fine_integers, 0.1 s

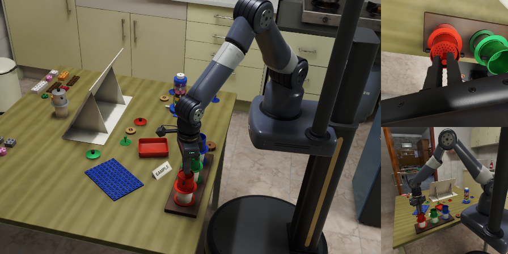R 385 376 938, 0 0 -100, 32 -95 0, 10. Base. Camera 309 1411 1813, 6 -82 -57, -99 -10 5
38469,37568,93835,-30999,-5094,16,1023,0,0,0

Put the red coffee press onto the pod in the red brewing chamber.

38395,37550,92781,-31001,-5092,24,857,-8,-9,0
